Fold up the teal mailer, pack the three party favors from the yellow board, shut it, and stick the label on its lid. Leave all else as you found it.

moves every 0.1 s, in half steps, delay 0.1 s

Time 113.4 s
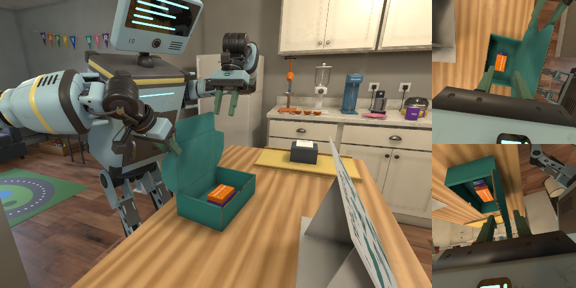C517 R467554403533576556414500551040e372517362 L502528419481593468414500552040e530507505

R512528522500500500460 L382478469e462474454
R506516514 L402526489
L434566503
L470556506
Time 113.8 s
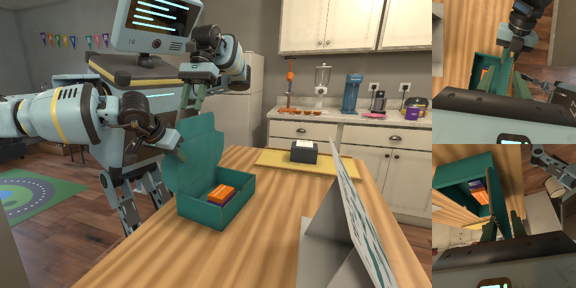C517 R470561408533576556414500551022e376519362 L478525411479591464414500551040e523504495

L492520502
hold
hold
hold
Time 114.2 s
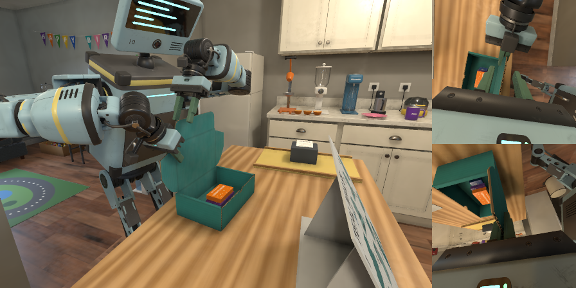C517 R470561408533576556414500551003e376519362 L474532412479591464414500551040e523507494

hold
hold
hold
R498498500
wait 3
L520500488
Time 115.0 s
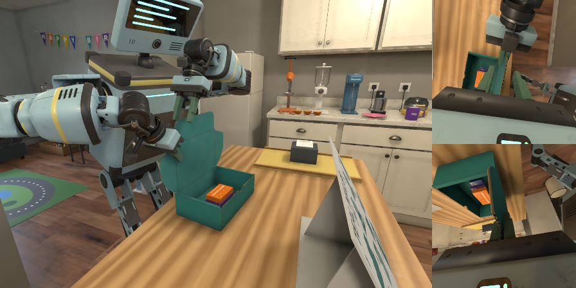C517 R470561408533576556414500551003e376519362 L474532412478591464414500551040e523507494

L542502476
L550510470
L548520470
L544538472
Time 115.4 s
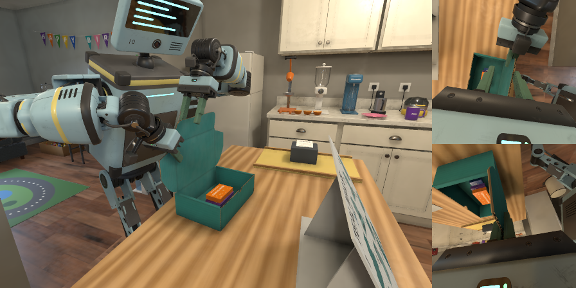C517 R470561408533576556414499551003e376519362 L481532408478591464414499551041e523509494

L540554476e504524500
L528564484e506528504
L516568490e506534504
L500564498e506534506
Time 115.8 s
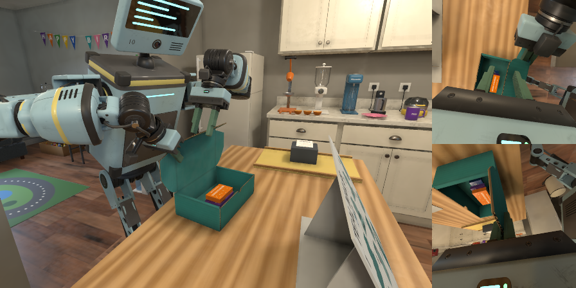C517 R470561408533576557414499551003e376519362 L489541403478591464414499551040e524513494

L492556504e506530506
L488542506
L488532506
L494520504
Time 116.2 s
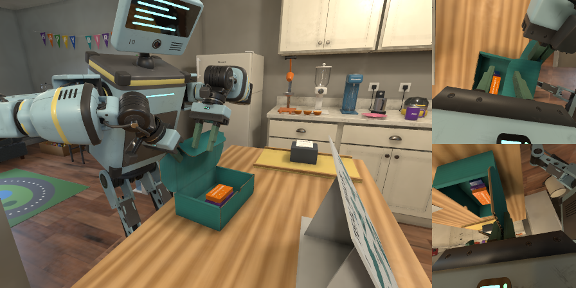C517 R470561408533576556414499551003e376519362 L489552404478591464414500551041e525519495

L498510500
L506490496
L512466492
R500498498500500498500 L508438494
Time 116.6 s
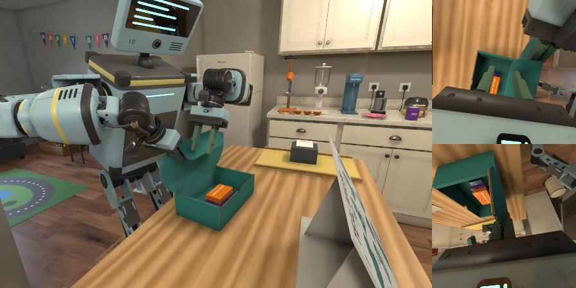C517 R470561408533576556414499551003e376519362 L489553404478591464414500551040e525520495

L502422506
L502428552e522462534
R500500502500500500512 L507448598e547476572
L523472624e559492600
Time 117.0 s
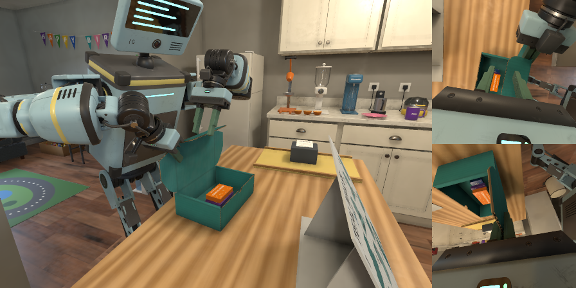C517 R470561407533576556414500551003e376519362 L490538407479591464414500551040e526512496

R500500500 L535492628500500500518
R490500484494500504500 L541500626
R480500470486500508500e494480502 L543504626
R476500466482500510500 L543502626
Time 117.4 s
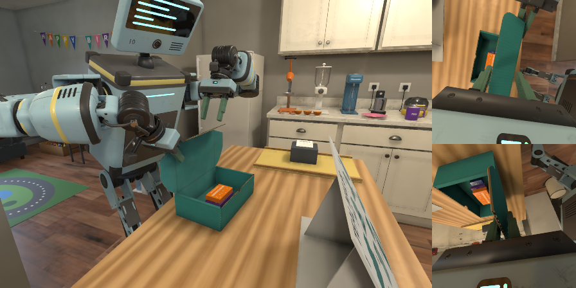C517 R469561407532577555414500551015e375519362 L496535434479590463414500551058e537513519

R476500466482500512500 L543508626
R474502466482500512500 L537532614502500500500
R476498466482500510500 L525556594e499532612
R480500472486500510500 L506584546e497538570
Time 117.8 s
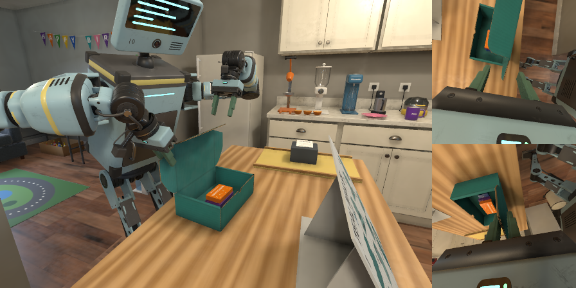C517 R464560399526586544414500551015e373515362 L505537460479590463414500551058e542518546

R484500476490500508485 L490600502
R492502486494500504500 L484588482
R498498494 L486560480500500500460
L492530490500500500460
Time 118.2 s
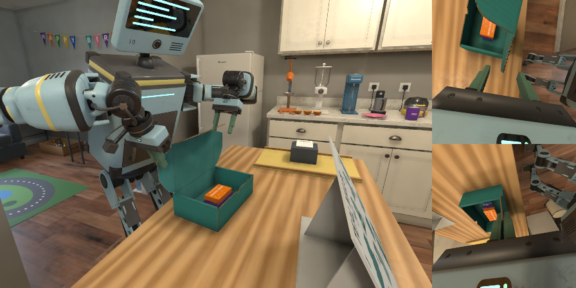C517 R461560394522590537414500551002e372514362 L504556464478591464414500551058e541527554

L498508498500500500460
R500500500 L500500500500500500463
hold
hold
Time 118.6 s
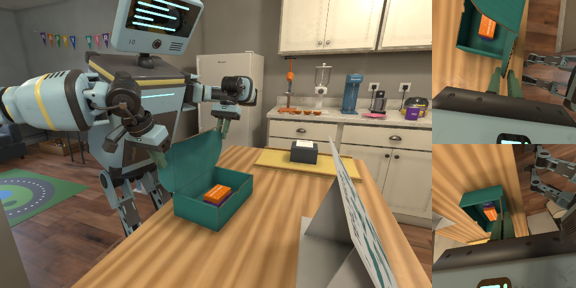C517 R460560394522590537414500551002e372514362 L503560463478591464414500551016e541529553

hold
hold
R498500498498482500500 L498500494500520500500
R498500498498462500500 L498500488500544500500
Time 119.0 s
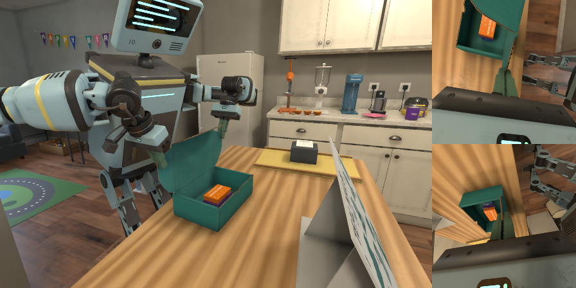C517 R460560394521590537413500550002e372514362 L503560462478591464415500552002e541529552

R512500496498440500500 L504500480500564500500
R526502498498422500500e586492499 L512500476500578500500
R534502502498412500500 L512502470500588500500
R536500508498408500500 L508502466500594500500
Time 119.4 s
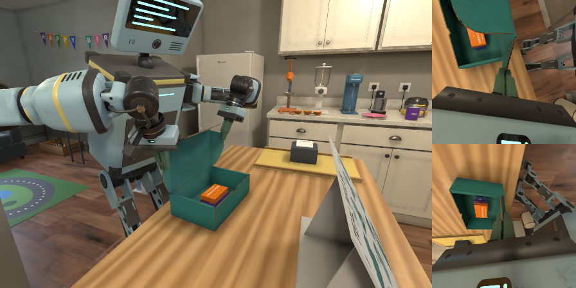C517 R463560393502590543400500504002e383514362 L505560459463591479450500587002e541530545

R534502514498406498500 L500502464500594500500
R530502520498406498500 L496502464498594500500e481488396
R528502524498410498500e592492529 L488502466498592500500e477466404
R524500528498412498500e580478531 L482502470498590502500e473442410
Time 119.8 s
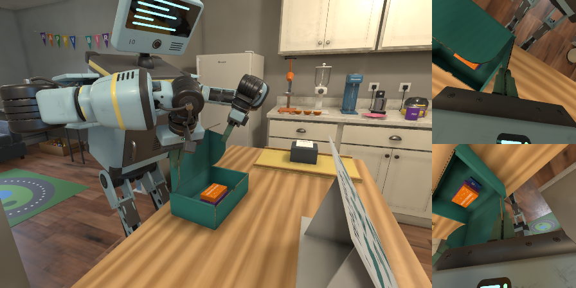C517 R470560396473590534421500439002e406514365 L505560451459591508518500598002e539530523

R518500528498420496500e562458532 L480502474498580502500e473432426
R512502526500434498500e546458528 L480502482500566502500e472440442
R506500516500462498500 L486502492498540500500e482464466
R502500504500490498524 L496502500498512500524e496488492
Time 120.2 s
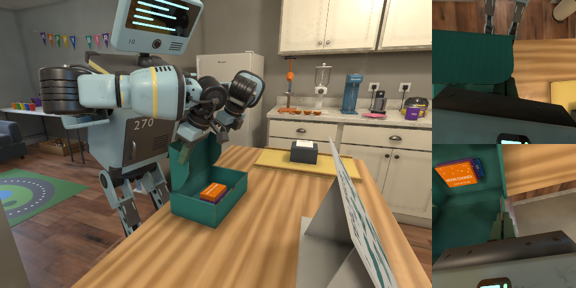C517 R473560401460590516463500407002e420507372 L502559446468591528565499576002e533517507

R496500490500526498500 L508504510500474502500
R490500480500556498500 L514502518500446502500
R490500474500570500500 L520498520500432500500e531498572
R496498466500570498500e446500478 L528496518498430498500e527492576
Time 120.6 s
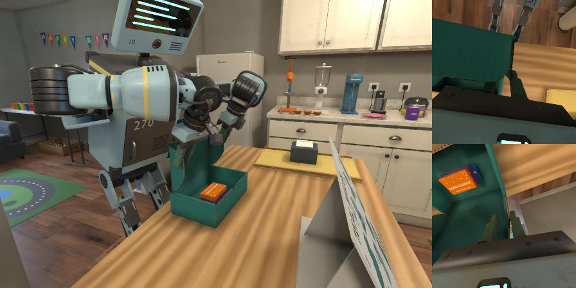C517 R472560399466591525441500419026e416507370 L504560448462591519545500589026e535516512

R510490442496552490500e456492486 L556490516494448492500e521488570
R519482422494524482500e468490490 L578484517492464486500e515484564
R499492426494480480500e472498492 L566492533500450484500e513482568
R472504442492444480500e464502490 L540504552512428484500e511482578
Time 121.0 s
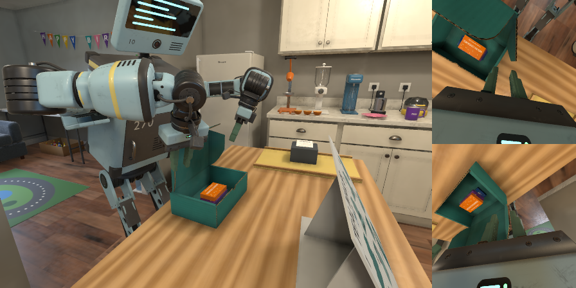C517 R473558385482594530421504439026e407506367 L516558453465594501508502600026e540514527

R452508466492426480500e452504488 L512506560518416484500e507478578
R442512484492422482500e444508486 L490512558518414484500e503482568
R444510504494426482500e442506488 L470510546518414484500e496464544
R450510524494428482536e444506492 L454510534518418486536e494458520
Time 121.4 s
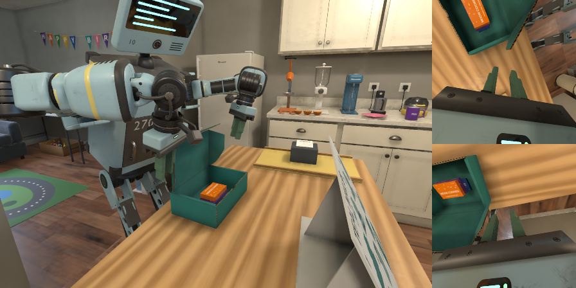C517 R463560379483597516464509407026e397507364 L517560465478597494448494585026e541510543

R462510540494430482500e456504494 L446508516516420486500e490454492
R474512550494430484500 L444510502516418488500e488452464
R492508556494430484500 L446508484516416488500
R508506558496428482500 L450508466518414486500
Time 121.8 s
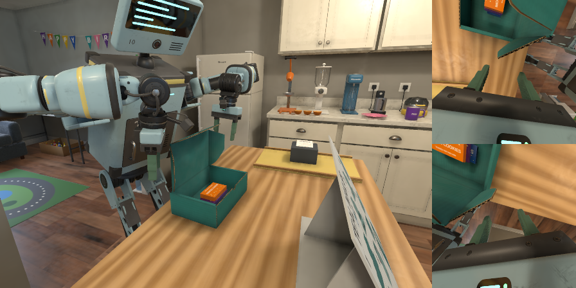C517 R456562388491599505517506402062e387509363 L506562467491600496408494539062e539500542

R520504550498444486500 L462504460514434490500
R520502532500474496500 L478502466508470498500
R526500522e530488504 L492500470
R532502518e536490506 L500500466
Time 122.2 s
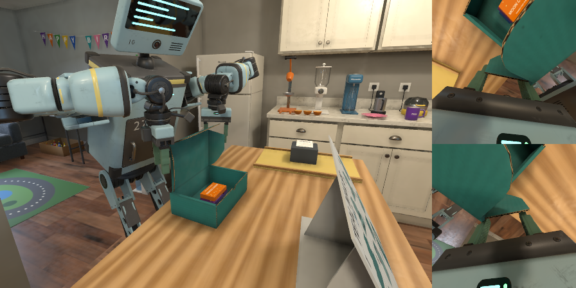C517 R459563397497600502548503413062e391509363 L499562459497600502400497502062e536494526

R534502518 L500502464
R530502520 L494502464
R528500522 L492500464
R524500522502500502500 L492502466500500502500
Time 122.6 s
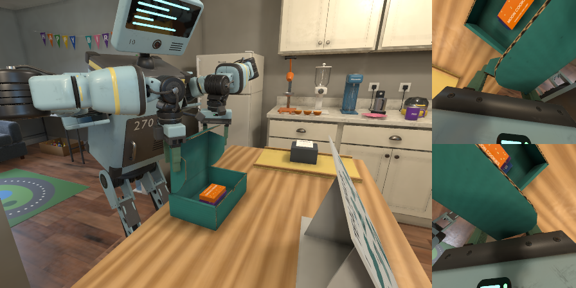C517 R466563401497600501548503412062e399508364 L498563452497600502400497503063e534495520

R524502512504500506500 L500504472504500506500
R526506504508498510500 L512506474506498512500
R528510488508498514500 L524510482508500516500
R530512484510498516500 L528512482510500516500e500522486
